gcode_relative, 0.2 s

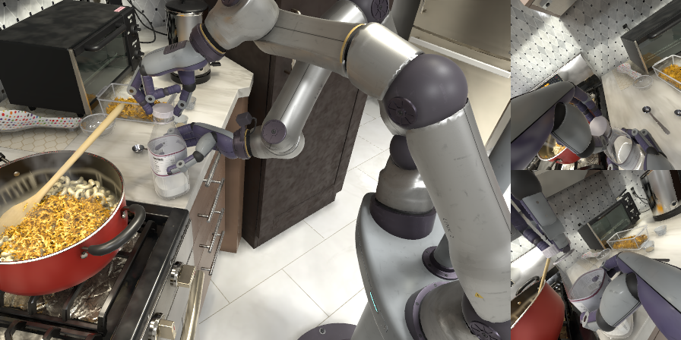R 591 -101 88, 82 46 -35, 49 -87 0, 61, tips 17 14 137, 26 91 138, 5 91 138, -15 91 134. L 589 -108 208, 17 -2 -99, -99 -3 -17, 35, tips 17 -25 136, 25 -76 138, 5 -76 137, -11 -28 71. Camera 432 522 579, -3 -77 -64, -100 0 6

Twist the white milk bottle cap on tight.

T1 G91 G1 X0.0 Y0.0 Z0.0 A0.0 B0.0 C0.0 S45.4
T2 G91 G1 X0.7 Y-0.1 Z-1.2 A0.1 B1.1 C0.0 S20.4
